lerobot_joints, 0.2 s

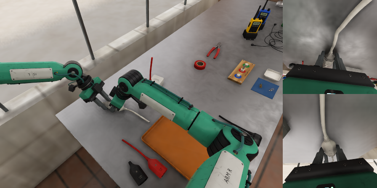R joints 59 32 -70 100 74 -69 -19, 586 -33 20, 8 47 -88, -98 19 1, 41. L joints 82 29 -101 90 -72 52 129, 594 9 17, -10 -53 -84, 98 -20 0, 34. Torso joints 634. Camera 162 -254 622, 64 14 -76, 16 -99 -4
{"right_j1.pos": 59.5, "right_j2.pos": 32.0, "right_j3.pos": -70.1, "right_j4.pos": 99.9, "right_j5.pos": 74.0, "right_j6.pos": -69.4, "right_j7.pos": -18.5, "right_grip.pos": 38, "left_j1.pos": 82.1, "left_j2.pos": 28.9, "left_j3.pos": -100.8, "left_j4.pos": 89.6, "left_j5.pos": -71.8, "left_j6.pos": 51.6, "left_j7.pos": 129.1, "left_grip.pos": 31, "t1.pos": 634.0}

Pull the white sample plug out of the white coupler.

{"right_j1.pos": 59.5, "right_j2.pos": 32.1, "right_j3.pos": -70.1, "right_j4.pos": 99.9, "right_j5.pos": 73.9, "right_j6.pos": -69.4, "right_j7.pos": -18.5, "right_grip.pos": 29, "left_j1.pos": 82.0, "left_j2.pos": 30.2, "left_j3.pos": -100.6, "left_j4.pos": 89.7, "left_j5.pos": -71.4, "left_j6.pos": 52.1, "left_j7.pos": 128.0, "left_grip.pos": 0, "t1.pos": 634.1}
